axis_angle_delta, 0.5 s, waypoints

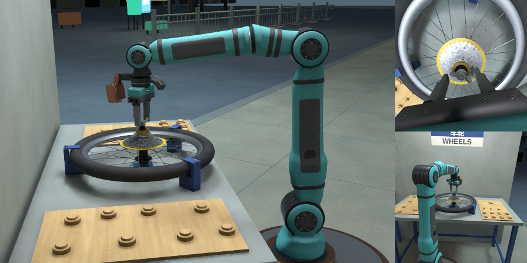R 601 -184 180, 0 0 -100, 61 79 0, 58. Camera 884 1357 601, -29 -92 -28, -95 30 0

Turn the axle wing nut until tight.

position: 0.0 0.0 0.0; rotation: 0.00 0.00 1.00 68.7
